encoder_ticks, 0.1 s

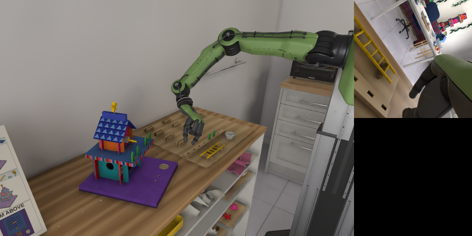R joints -51 95 70 61 14, 381 -514 960, 50 7 -86, 5 99 10, 10, tips 15 29 124, 16 64 126, 6 44 74, -10 40 66. Torso joints 777. Base. Camera 1142 -24 1439, -74 -54 -39, -60 80 3
1473,3133,2846,2738,2210,10,15,29,124,16,64,126,6,44,74,-10,40,66,777,0,0,2048

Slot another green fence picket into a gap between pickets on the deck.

1473,3132,2846,2738,2210,10,15,29,124,15,63,126,6,43,74,-10,40,66,777,-44,0,2048
